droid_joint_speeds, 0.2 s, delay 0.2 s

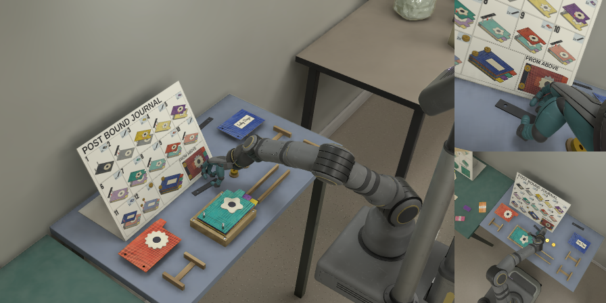R joints -57 48 -59 103 99 31 -36, 589 137 14, 11 41 -91, 96 -26 0, 12, tips 14 22 91, 14 57 91, 5 36 62. Torso joints 458. Base. Camera -220 1197 1264, 44 -63 -64, -80 -60 4

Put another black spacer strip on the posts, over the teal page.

[0.07, 0.08, 0.08, -0.03, 0.15, -0.01, -0.12, 0.84, 0.000, 0.000, 0.000, 0.000, 0.000, 0.000, 0.000, 0.000, 0.000, 0.000, 0.000, 0.000, 0.00]
